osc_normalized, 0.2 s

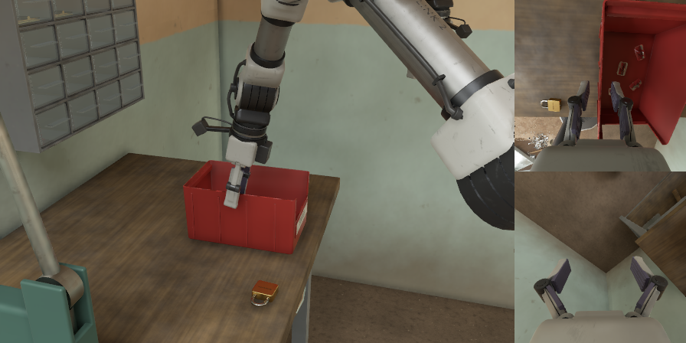R 681 -248 277, 0 0 -100, 0 100 0, 96. L 591 333 122, 17 13 -98, 71 -70 4, 37. Camera -210 714 556, 81 -43 -40, -47 -88 0

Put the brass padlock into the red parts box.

[-0.003, -0.002, 0.001, 0.000, 0.000, 0.000, -1.00, -0.023, 0.005, 0.167, -0.012, 0.003, 0.077, 0.07]
